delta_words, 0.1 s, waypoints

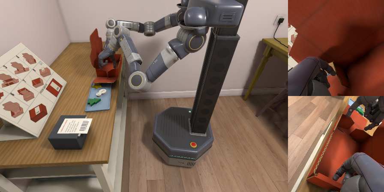R -235 514 1085, 1 99 15, -11 15 -98, 9, tips 15 29 124, 15 64 125, 6 43 74, -9 39 64, -21 39 60. L -236 471 876, 1 100 0, 100 -1 2, 47, tips 19 -5 124, 14 -90 125, 7 -44 74, -10 -40 66, -22 -39 60. Base. Camera 1310, -1 63 78, 100 2 0

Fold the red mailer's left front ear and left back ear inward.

R down 9 away 4 tipright 1 open 1t500501500i500500500m500499501r500500504l500500500 L left 3 near 18 tipright 2 open 3t492502500i500500500m500500500r500500499l501501500 B500500500
